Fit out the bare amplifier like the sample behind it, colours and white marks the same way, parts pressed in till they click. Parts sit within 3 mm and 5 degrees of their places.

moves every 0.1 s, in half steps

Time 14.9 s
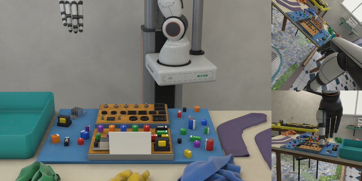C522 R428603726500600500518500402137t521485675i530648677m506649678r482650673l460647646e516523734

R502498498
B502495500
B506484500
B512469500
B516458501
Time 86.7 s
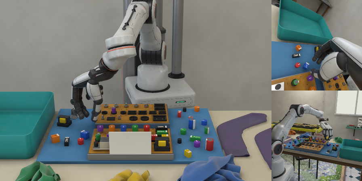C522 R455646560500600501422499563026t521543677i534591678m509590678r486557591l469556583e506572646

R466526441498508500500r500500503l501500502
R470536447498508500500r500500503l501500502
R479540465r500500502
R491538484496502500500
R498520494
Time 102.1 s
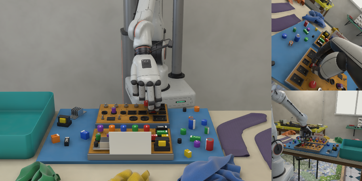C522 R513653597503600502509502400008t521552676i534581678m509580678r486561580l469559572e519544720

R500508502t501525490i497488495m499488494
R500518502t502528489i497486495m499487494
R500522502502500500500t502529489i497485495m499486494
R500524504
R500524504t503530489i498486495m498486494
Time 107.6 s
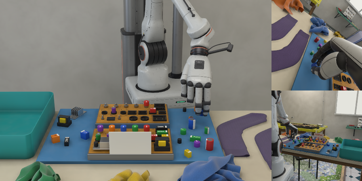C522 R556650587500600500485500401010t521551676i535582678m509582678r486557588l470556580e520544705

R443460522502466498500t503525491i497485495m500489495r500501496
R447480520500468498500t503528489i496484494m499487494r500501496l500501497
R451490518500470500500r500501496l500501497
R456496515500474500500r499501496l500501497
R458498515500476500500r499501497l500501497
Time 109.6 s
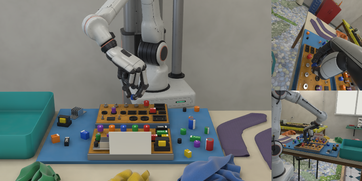C522 R492646610501600497595498469009t521552676i534582678m508582677r486560580l469559572e511544700

R453518520506470502500
R474524513506484504500
R488518506506492504500
hold
hold
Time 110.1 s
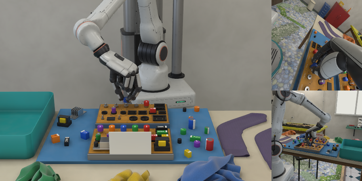C522 R487650613501600500598499480009t521552676i534582678m508582677r486560580l469559572e506546693

hold
hold
hold
R502500500
hold
R502500502
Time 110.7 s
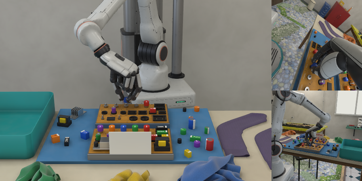C522 R487650613500600500598500480009t521552676i534582678m508582677r486560580l469559572e506546693

hold
hold
R498500502500506494500
R494504502498510490500
R496510502498508492500
R500512502
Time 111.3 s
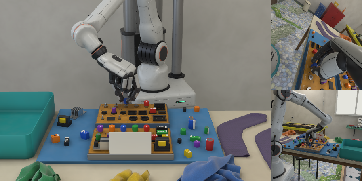C522 R486651613506600499597494475009t521552676i534582678m508582677r486560580l469559572e505546693

R500512502
R500508500
hold
hold
hold
R502506502i496483493r499501499
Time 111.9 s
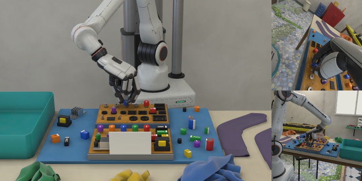C522 R486653613505600499597494475009t521552676i534582678m508582677r486560580l469559572e505546692

R502514504
R500516502
R500518502
hold
Rt504528489i498485494
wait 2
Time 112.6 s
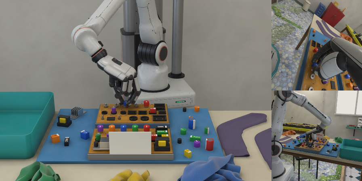C522 R486654613506600498596494474009t521552676i535581678m508582677r485561579l469559572e504546692

R500504502t502514496i498493498m500494498
R500496502t500499500i499501500m500499500
R502496502i499501500m500501500
R502492502t500498500i499501500m500501499
R508470500t500499500i499502500m500502499
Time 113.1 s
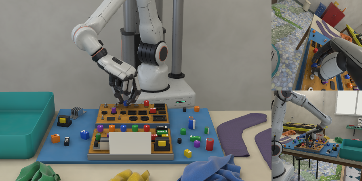C522 R487653613505600499597494475014t520548676i534583678m508584677r485561579l469559572e505546692

R520450493500502500500t500498500i500503500m500502500
R557458478500504502500t500498500i500504500m500502500r500500501l500500501
R593478465502506502500m500502501r500499502l500499502
R611490458502508502500t501498500r500497509l501497508
R615496456500510502500m501502500r500498506l501498505
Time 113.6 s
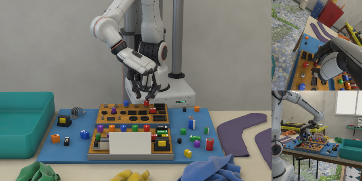C522 R507645604503600501595498469020t521546676i534587678m508586678r486558585l469557577e511545697

R613498456498510502500m501501500r501496506l501498508
R615498456496510500500r500498505l501499506
R613498456496510500500
R611502458496508500500r500500503
R603518461496508498500r500501502
